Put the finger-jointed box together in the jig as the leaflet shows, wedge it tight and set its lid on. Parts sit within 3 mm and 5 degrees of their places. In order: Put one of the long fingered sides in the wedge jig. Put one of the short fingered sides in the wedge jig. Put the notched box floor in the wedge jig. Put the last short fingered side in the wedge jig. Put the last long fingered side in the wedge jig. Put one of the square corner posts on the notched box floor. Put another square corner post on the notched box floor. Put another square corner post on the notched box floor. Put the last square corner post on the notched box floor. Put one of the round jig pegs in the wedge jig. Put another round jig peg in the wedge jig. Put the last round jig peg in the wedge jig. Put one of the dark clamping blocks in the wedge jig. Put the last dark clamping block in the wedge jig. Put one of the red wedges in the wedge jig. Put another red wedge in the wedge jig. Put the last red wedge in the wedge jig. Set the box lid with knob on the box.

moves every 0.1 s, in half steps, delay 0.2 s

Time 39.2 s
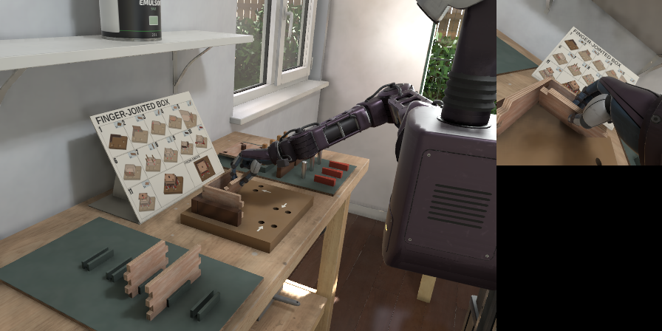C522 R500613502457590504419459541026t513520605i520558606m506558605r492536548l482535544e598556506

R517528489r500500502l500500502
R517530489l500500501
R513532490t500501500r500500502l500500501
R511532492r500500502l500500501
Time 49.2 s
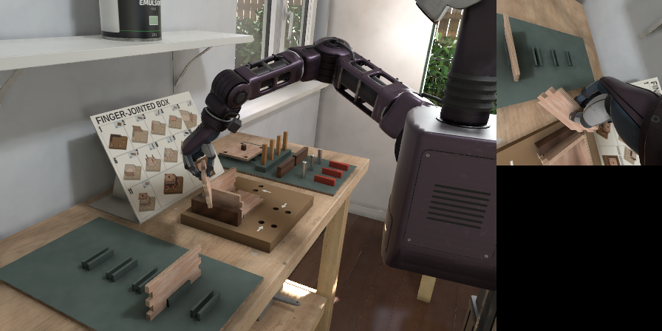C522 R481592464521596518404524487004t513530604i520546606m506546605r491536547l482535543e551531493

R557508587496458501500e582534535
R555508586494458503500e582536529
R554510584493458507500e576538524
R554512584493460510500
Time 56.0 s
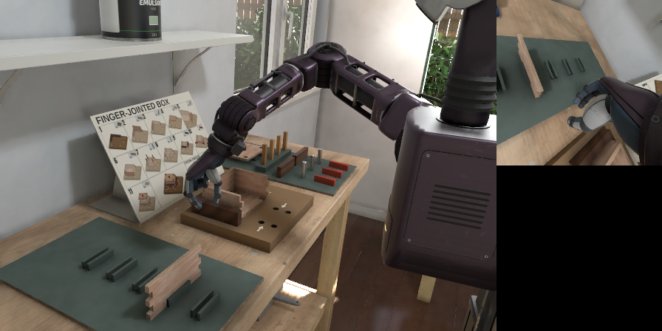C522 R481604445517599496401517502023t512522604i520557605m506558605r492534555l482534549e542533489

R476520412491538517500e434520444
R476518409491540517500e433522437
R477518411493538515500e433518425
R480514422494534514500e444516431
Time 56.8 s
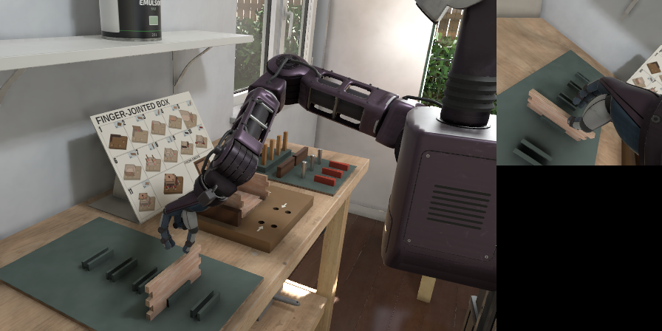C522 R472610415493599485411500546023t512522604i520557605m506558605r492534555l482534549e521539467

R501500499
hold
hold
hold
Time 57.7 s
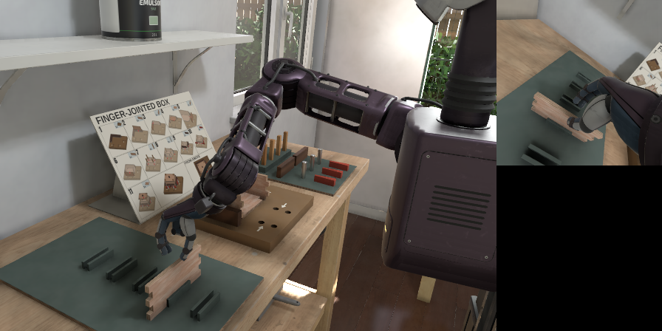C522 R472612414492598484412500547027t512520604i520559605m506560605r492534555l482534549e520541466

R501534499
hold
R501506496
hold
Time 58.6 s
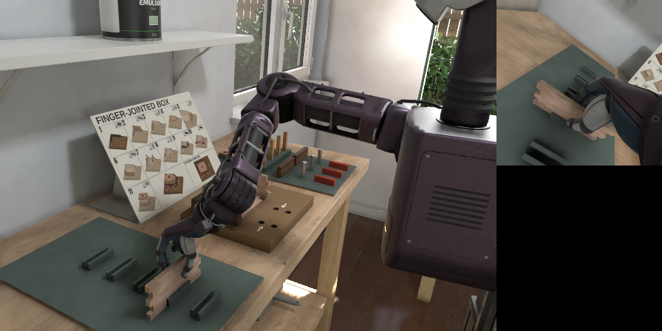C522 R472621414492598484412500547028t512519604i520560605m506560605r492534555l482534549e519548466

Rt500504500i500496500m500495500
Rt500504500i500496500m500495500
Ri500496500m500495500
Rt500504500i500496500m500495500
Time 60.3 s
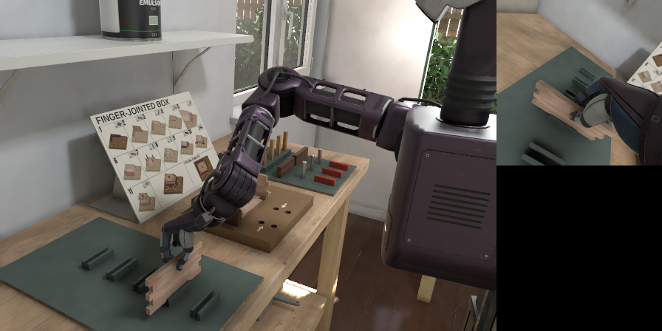C522 R472615414492598484412500547004t513530604i520547605m506547606r492534552l483533547e521541468

R553472583r500500498l500500498e567472577
R558488594e578484583
R561498597e588498588
R561500597r500501498l500501499e598504583
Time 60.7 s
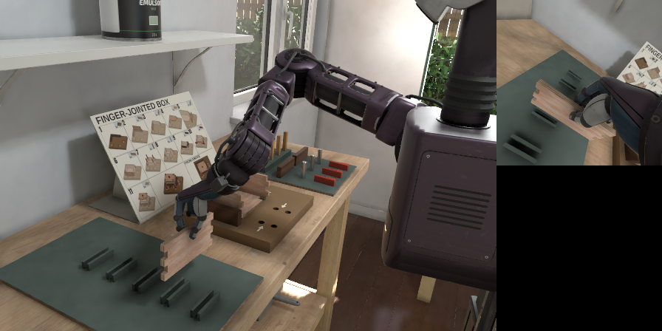C522 R480605427491598484412500547004t513530604i520547605m506547606r492534550l482533545e533535481

R562500598e608510579
R562500598501498499500e618514572
R561498597e631536568
R561498597e642554560
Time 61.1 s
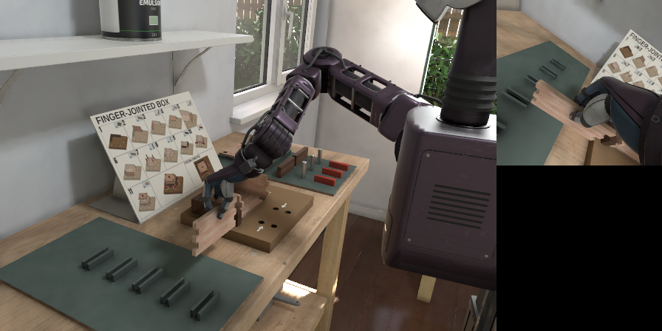C522 R490605444491598484412500547004t513530604i520547605m506547606r492535548l482534544e548536493

R562500598
R562500598
R562500598
R561498597
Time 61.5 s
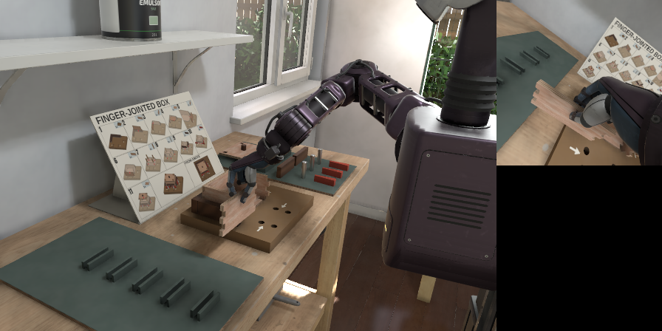C522 R504605466492598484411500546004t513530604i520547605m506547606r492535548l482534544e581546506

R555506591
R543518578500498500500
R525530554
R507538530501496499500
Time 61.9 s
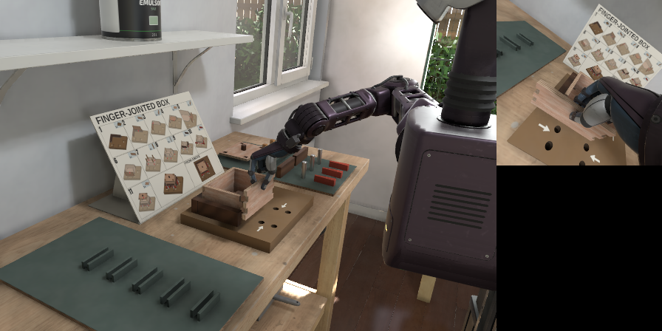C522 R514606483492598484411500546004t513530604i520547605m506547606r492535548l482534544e600553506

R497534511
hold
R499504499
hold
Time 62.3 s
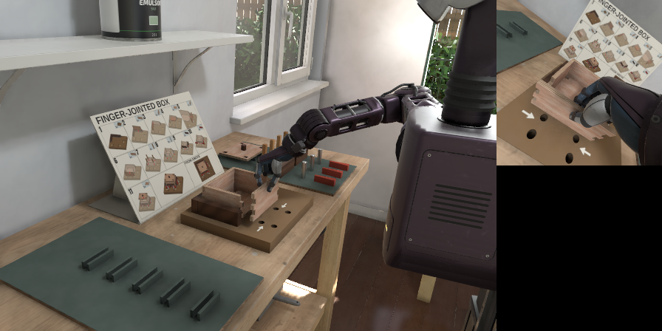C522 R517612491492598484410500544004t513530604i520547605m506547606r492535548l482534544e605556504

hold
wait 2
R497500497
hold
R497500497
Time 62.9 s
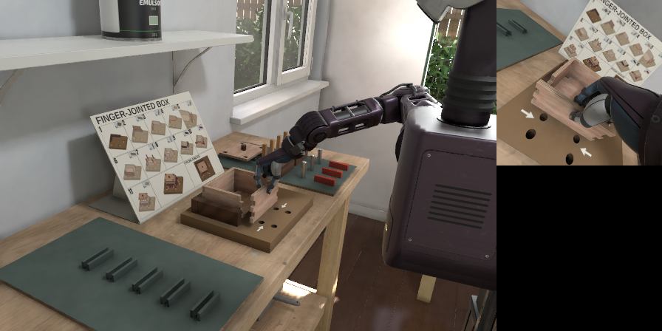C522 R517613491492598484410500544004t513530604i520547605m506547606r492535548l482534544e605556505

hold
hold
R494502500
R489508503503498500500
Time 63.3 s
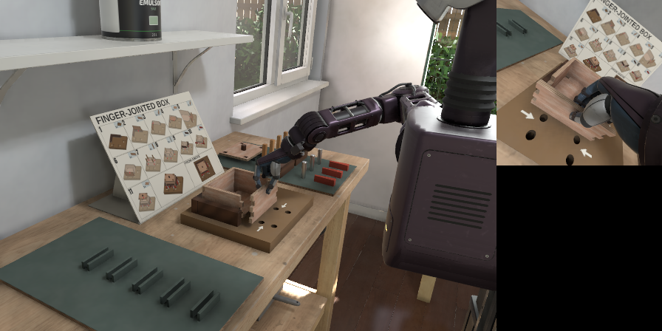C522 R516613491492598484410500544004t513530604i520547605m506547606r492535548l482534544e605556505

R483512505504498501500
R483512505504498501500
R486508505504498501500
R490504504503498503500
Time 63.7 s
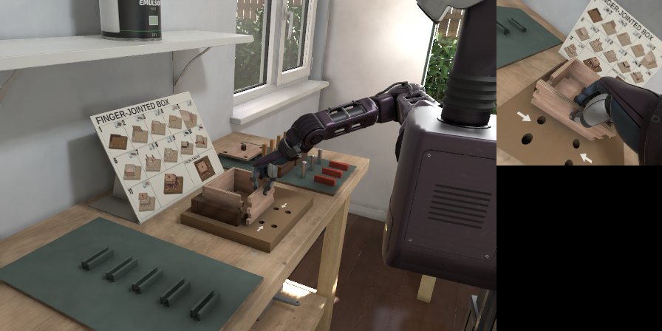C522 R514615492492599486410499543004t513530604i520547605m506547606r492535548l482534544e602555505

R490500504503500506500
R490500504t500515495m498491495r500501499l500501499
R493500504501498501500
R499500504500496497500
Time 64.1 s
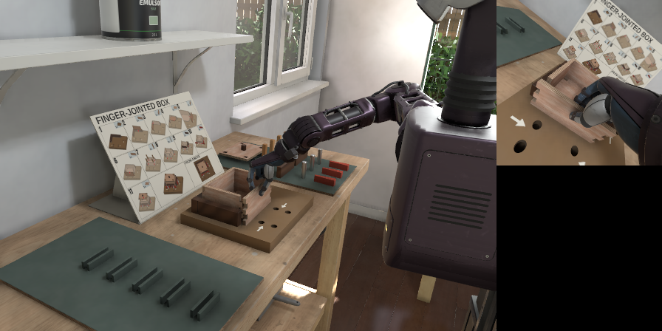C522 R512616493490599488410496543004t513530604i520547605m506547606r492535547l482534543e600555506

R503500506
R504498504501498496500
R501500501503504500500
R497500500506508506500
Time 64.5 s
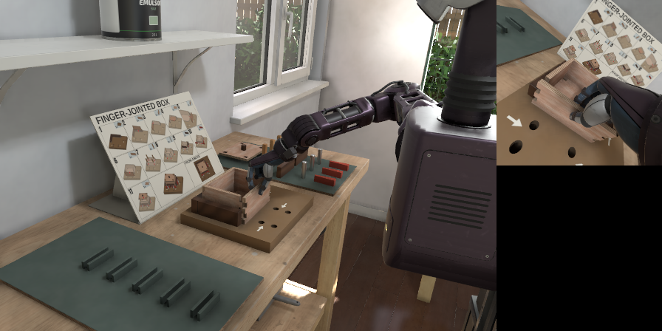C522 R512615495492599488409497541004t512530605i520547605m504547606r492536547l482535543e601555506

R494502500508512509500
R494502500508512511500
R494500497507510513500
R494498494505506517500
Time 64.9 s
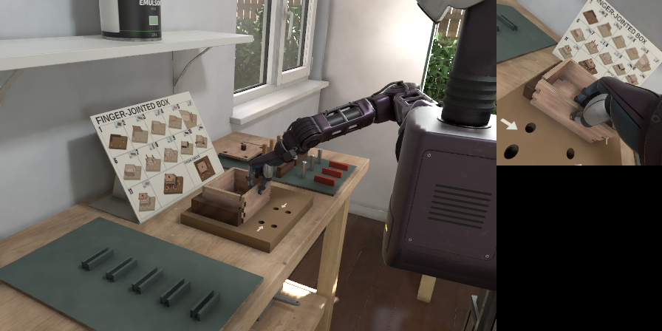C522 R511616495486599493412491546004t512530605i520547605m504547606r492536547l482535543e600555506

hold
hold
R497498497501500501500
hold
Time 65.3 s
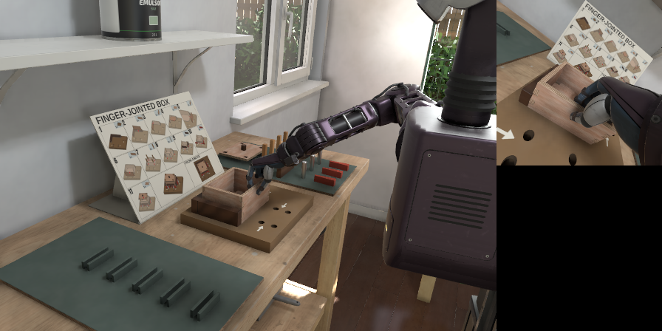C522 R510615495479598495414484548004t512530605i520547605m504547606r492536547l482535543e601556505

hold
R499500499
Rt501508498i499496499m500495498
Rt501500500i500499500m500499500
Rt500498500i500502500m500502500
Rt500496500i500504500m500504500
Rt500491499i500511499m500512499r500500501l500500501
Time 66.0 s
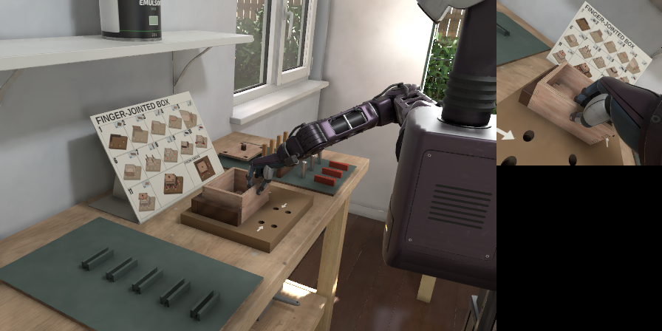C522 R510615495478598496414483548007t512528605i520548606m504548606r492536547l482535543e601556505

Rt501487499i500512500m500513499r500499505l500499504
Rt501492499m501509499r500499504l500499503
Rt501497500l501499505
Rr500498503
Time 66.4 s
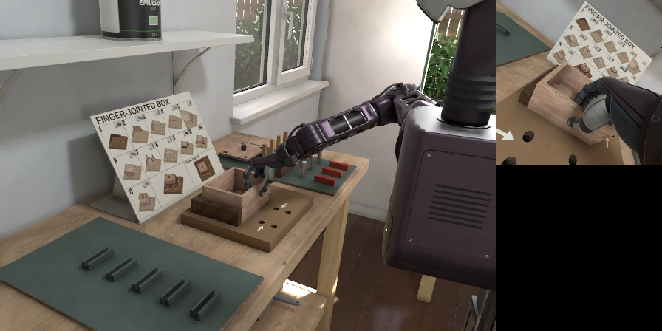C522 R510615495478598496414483548030t512517604i520559605m504560605r492535550l481534546e601556505

Rl501499503
R500490497r500499503
R500474497l500500501
R499454499500502497500l500500501
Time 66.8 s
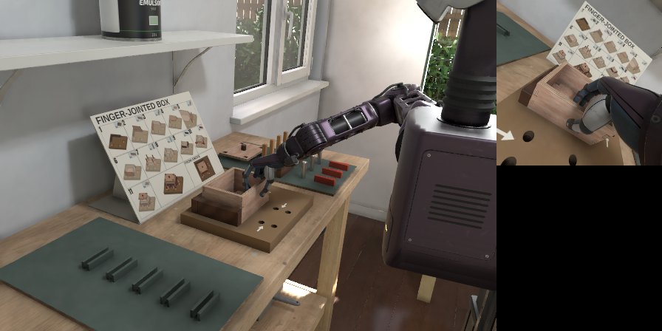C522 R510615495478598496414483548030t513517604i520561605m505561605r492533553l482533549e601556505

R499442499502506490500r500501501
R496436499502510482500
R494434497503514475500
R493440496503516472500
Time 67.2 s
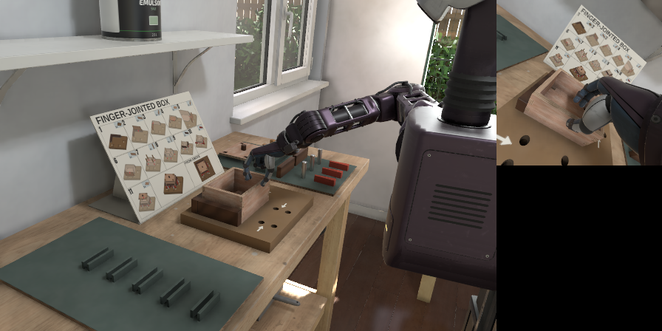C522 R510605495484599497415487551030t513518604i520561605m505561605r492534555l482533550e601554505

R496454496505514476500
R497470497502508484500
R500486497502504493500
hold
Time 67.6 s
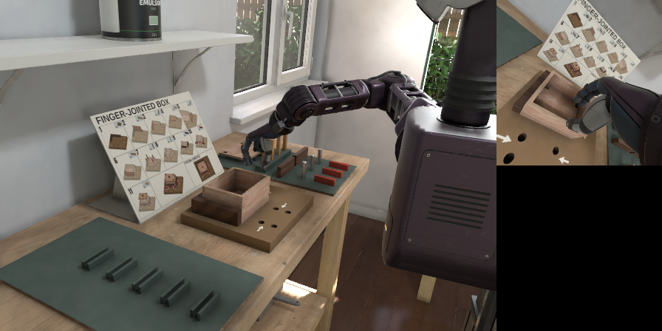C522 R510596495499600500419499558030t513518604i520561605m505561605r492534555l482533550e593549506

R500500497
hold
hold
B497496503
B492488508
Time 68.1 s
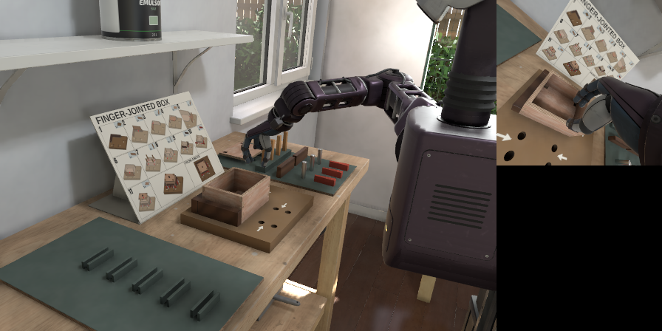C522 R510595495500600500419500559030t513518604i520561605m505561605r492534555l482533550e592548506

B487478514
B482469519
B477461523
B472454528
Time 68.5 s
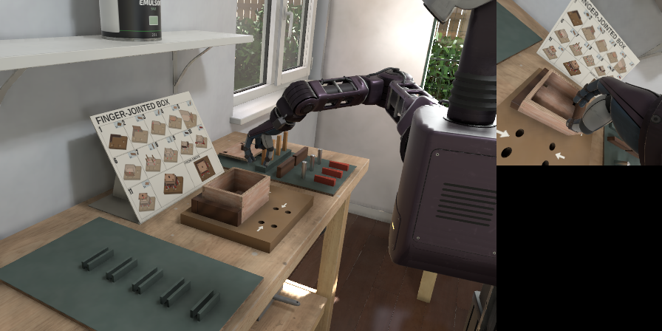C522 R512595497500600500418500557030t513518604i520561605m505561605r492534555l482533550e594549510

B469449532
B467445535
R501498499 B466441536
B465438538
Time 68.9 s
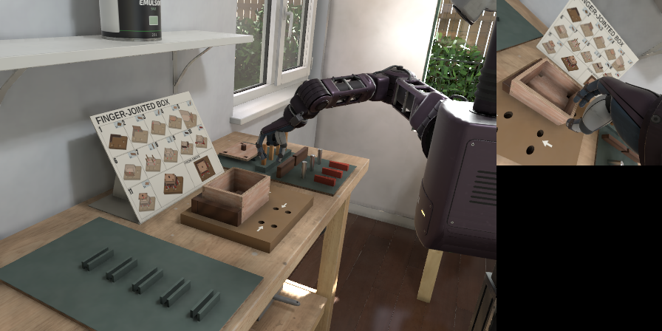C522 R522595506500600500413500549030t513518604i520561605m505561605r492534555l482533550e603549528

B464438538
B465441537
B466443535
B469446533
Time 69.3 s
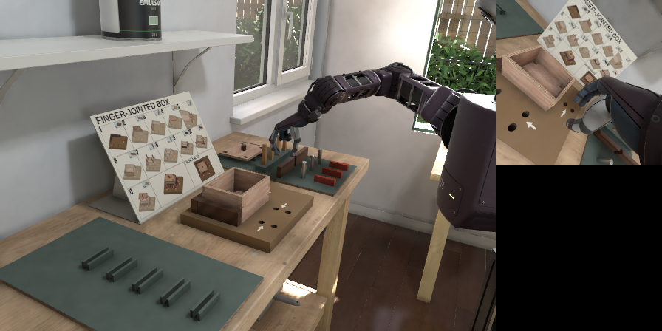C522 R532595518500600500408500539030t513518604i520561605m505561605r492534555l482533550e609548548

B472452529
B476459526
B479466521
B485475516
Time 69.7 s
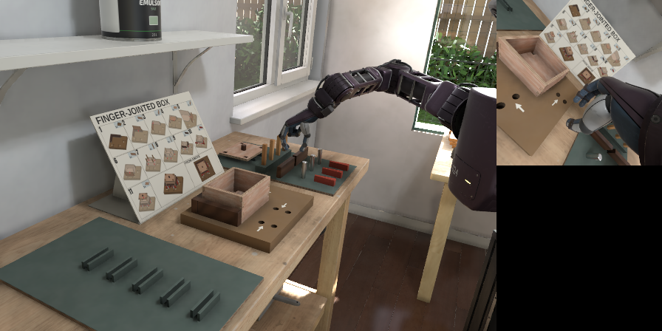C522 R538595528500600500405500530030t513518604i520561605m505561605r492534555l482533550e613548564

B490484510
B496493505
hold
hold
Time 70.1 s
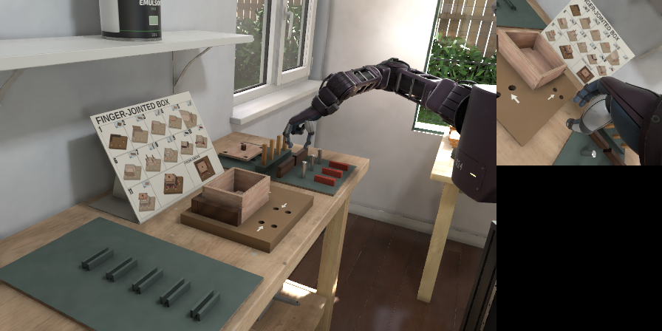C522 R541595531500600500404500527030t513518604i520561605m505561605r492534555l482533550e613548570

hold
hold
hold
hold
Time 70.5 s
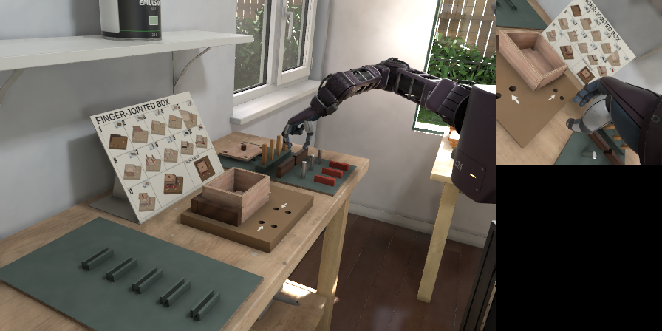C522 R540595531500600500404500527030t513518604i520561605m505561605r492534555l482533550e613548570

hold
hold
Rt500498501i499504501m500497499
Rt500490502i498512502m499487491
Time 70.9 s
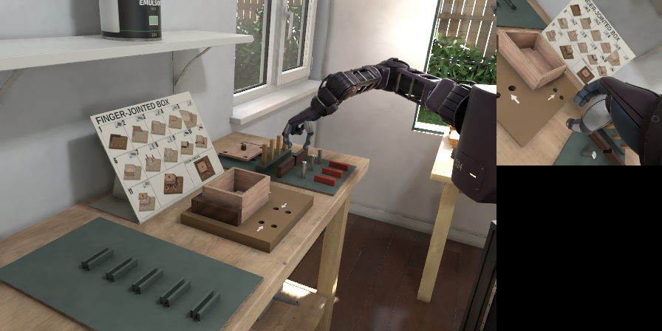C522 R540595531500600500404500527030t513518604i520561605m505561605r492534555l482533550e613548570

Rt500480500i496522500m499478476
Rt500476498i495523497m500481467
Rt500481497i494516496m501489471
Ri496508498m501497484
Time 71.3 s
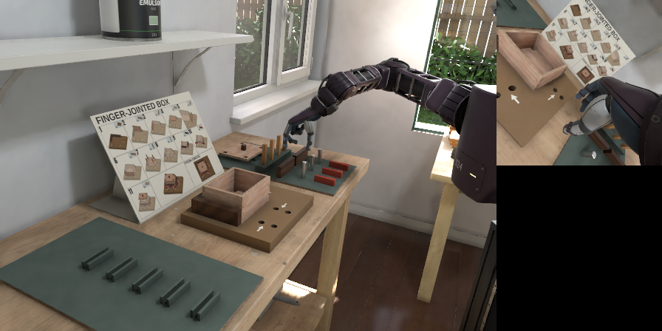C522 R540595531500600500404500527048t513500605i517581606m504539582r492534555l482533550e613548570

Rm501498493
Rm500500496
Rm500500497
Rm500501498
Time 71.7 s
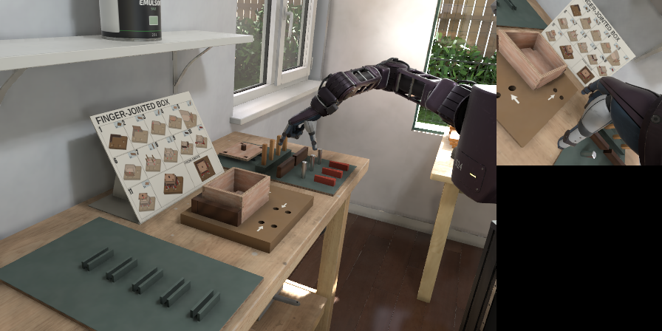C522 R540595531500600500404500527060t512489603i513590604m505536565r492534555l482533550e613548570

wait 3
R499500501t500502501i500498501
R493502515500502500500t500517502i500483502
R487506535500504500500i500489501
R475510566500508500500t500513500i500488500
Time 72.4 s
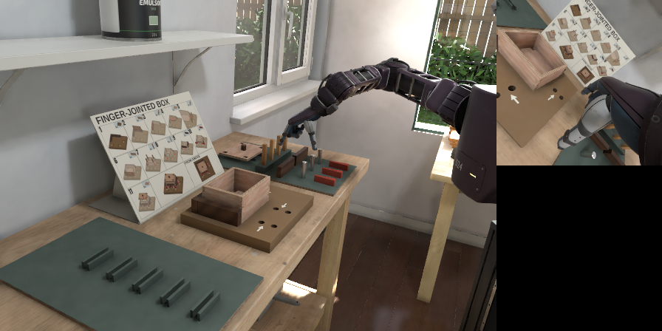C522 R540595532500600500404500527054t512493604i513584605m505537563r492534555l482533550e614549571

R463514591500512500500t500508499i500490499
R457516608500514500500t500510499i500487500
R456518613501514501500t500508500i500491500
R456518610501512501500t500506500i500496500m500500499
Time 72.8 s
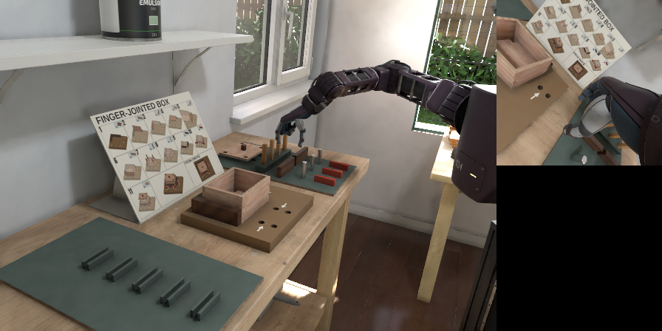C522 R533598548500600499406501534030t512510604i513568605m505537563r492534555l482533550e616551571

R457518608503512500500t500502500i500496500m500500499
R456516610503514500500t500503500m500499500e468492490
R457516605501514501500t501500500i500499500m500500501
R465510584501510501500t501507499i501494499m500500499r500500499l500500499
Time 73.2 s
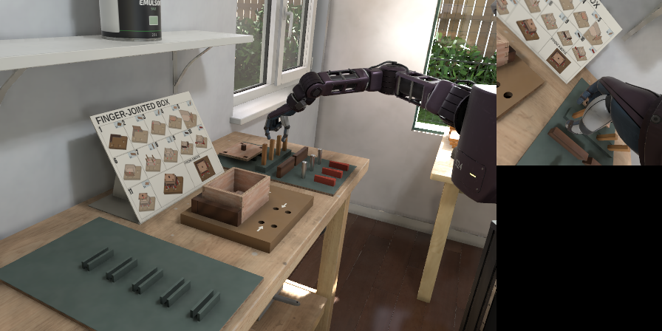C522 R526601567501600499409501541021t512515604i513562605m505537562r492534555l482533550e614551571

R477508559501506501500t500502500i500499500m500501500r499500500l501500500
R487502530t500505499i500495499l500500499
R496500510501502501500t499499501i499502501m500500501r500500501l500500501
hold
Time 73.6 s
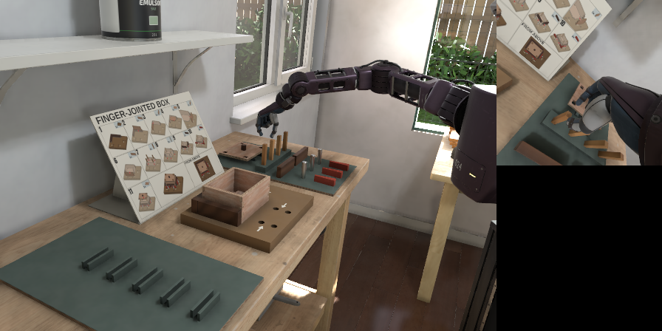C522 R519604583500600499411501546016t513519604i513559605m505537562r491534555l482533550e607550568

hold
Rt500499500
R503504497
R503514497501502501500
R501528499
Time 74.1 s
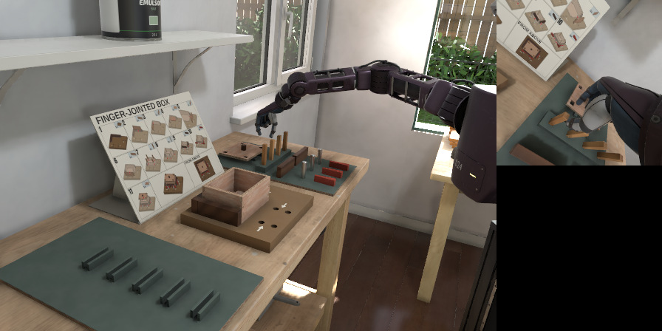C522 R519604583500600500412500547018t512518605i512560606m505537563r492534556l482533551e607550568

R500542497500502500500
R500544497
R500538497
R501524499
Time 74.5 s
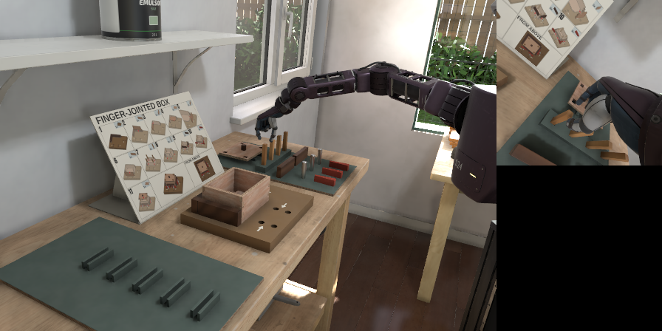C522 R519609583500600500412500548018t512518605i512561606m505537563r492534556l482533551e606551568

hold
hold
hold
hold
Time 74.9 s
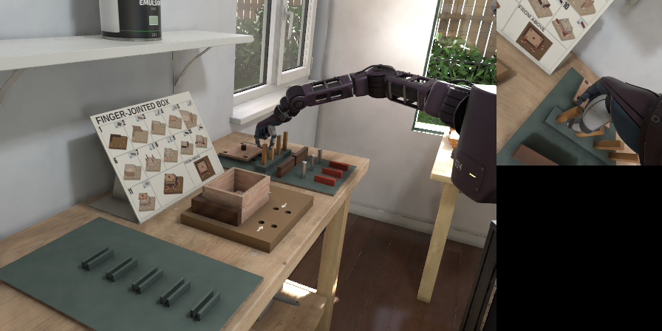C522 R519614583500600500412500548018t512518605i512561606m505537563r492534556l482533551e605553568

hold
hold
R504498499
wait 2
R500498497
hold
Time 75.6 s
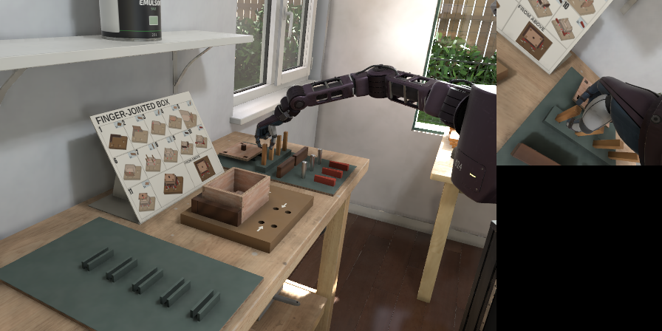C522 R519614584500600500412500548018t512518605i512561606m505537563r492534556l482533551e606553568

Rt500506500i500493500
hold
Ri500493500
Rt500505500i501493500
Rt500504500i501493500
Rt500505500i501493500
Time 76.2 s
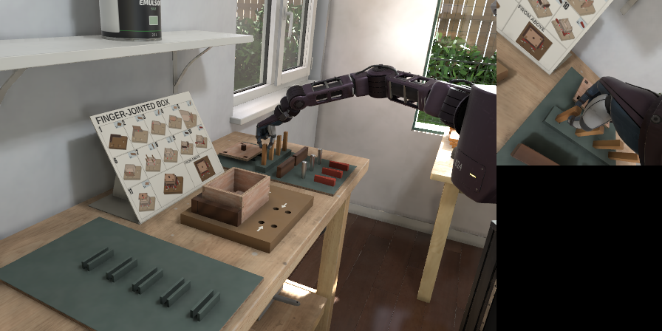C522 R519614584500600500412500548008t513524605i513552606m505537563r492534556l482533551e606553568

Rt500501499
Rt500507498i501492497m500500499r500500499l500500499
Rt501513496i502487494m500500497r500500497l500500498
Rt502517494i503485493l501500498
